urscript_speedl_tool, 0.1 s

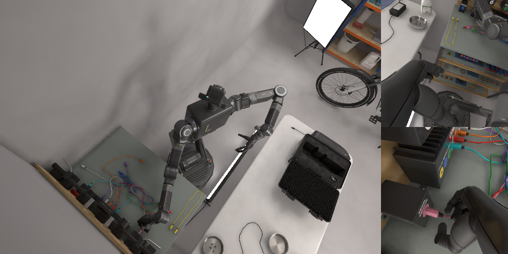R -104 1690 124, -17 80 -58, -76 26 59, 10, tips 18 29 107, 17 65 108, 6 43 75, -10 40 68, -22 40 58. L 542 1463 697, -68 66 31, 18 -27 95, 96, tips 15 12 123, 21 -106 124, 4 -106 125, -13 -107 122, -28 -104 102. Base. Camera 1720, 11 87 48, 99 -13 0

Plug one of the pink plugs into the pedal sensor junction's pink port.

speedl(in_tool([-0.011, 0.006, -0.030, 0.00, 0.00, 0.00]), a=5) # right
rq_move(229) # right
set_thumb([0.000, 0.000, 0.000]) # right
set_index([0.000, 0.000, 0.000]) # right
set_middle([0.000, 0.000, 0.000]) # right
set_ring([0.000, 0.000, 0.000]) # right
set_little([0.000, 0.000, 0.000]) # right
speedl(in_tool([0.000, 0.000, 0.000, 0.00, 0.00, 0.00]), a=5) # left
rq_move(0) # left
set_thumb([0.000, 0.000, 0.000]) # left
set_index([0.000, 0.000, 0.000]) # left
set_middle([0.000, 0.000, 0.000]) # left
set_ring([0.000, 0.000, 0.000]) # left
set_little([0.000, 0.000, 0.000]) # left
set_base([0.000, 0.000, 0.00])
